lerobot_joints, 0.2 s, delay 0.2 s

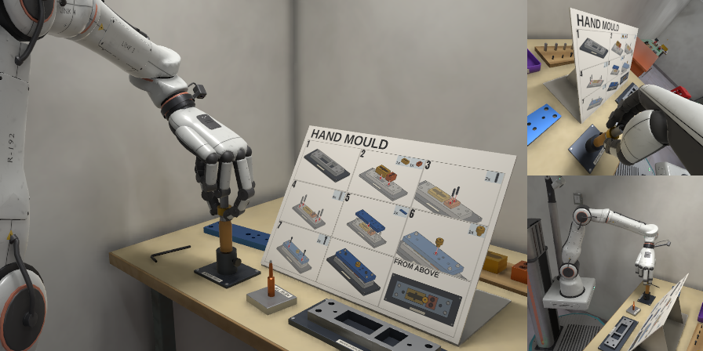R joints -8 11 100 -66 101 86, 558 -59 137, 0 1 -100, -17 -99 -1, 18, tips 22 46 176, 34 85 178, 8 85 177, -14 58 85, -30 58 76. Torso joints 321. Base. Camera -320 -501 466, 89 37 -26, 37 -93 -2
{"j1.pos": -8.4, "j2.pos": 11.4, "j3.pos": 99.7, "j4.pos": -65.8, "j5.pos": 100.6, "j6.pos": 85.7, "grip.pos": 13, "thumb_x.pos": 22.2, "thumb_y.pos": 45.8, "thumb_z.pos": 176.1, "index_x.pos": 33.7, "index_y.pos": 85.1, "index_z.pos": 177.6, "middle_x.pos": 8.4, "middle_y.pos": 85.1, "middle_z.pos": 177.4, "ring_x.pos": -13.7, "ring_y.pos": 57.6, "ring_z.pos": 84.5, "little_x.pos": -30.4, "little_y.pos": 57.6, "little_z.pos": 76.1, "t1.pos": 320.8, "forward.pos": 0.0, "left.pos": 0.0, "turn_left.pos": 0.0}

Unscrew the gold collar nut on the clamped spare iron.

{"j1.pos": -4.8, "j2.pos": -5.0, "j3.pos": 118.5, "j4.pos": -56.6, "j5.pos": 61.0, "j6.pos": 63.4, "grip.pos": 2, "thumb_x.pos": 22.6, "thumb_y.pos": 60.4, "thumb_z.pos": 172.1, "index_x.pos": 32.4, "index_y.pos": 79.0, "index_z.pos": 175.4, "middle_x.pos": 8.1, "middle_y.pos": 79.3, "middle_z.pos": 174.5, "ring_x.pos": -13.7, "ring_y.pos": 58.6, "ring_z.pos": 80.5, "little_x.pos": -30.4, "little_y.pos": 58.6, "little_z.pos": 73.1, "t1.pos": 320.7, "forward.pos": -0.1, "left.pos": -0.1, "turn_left.pos": 0.0}
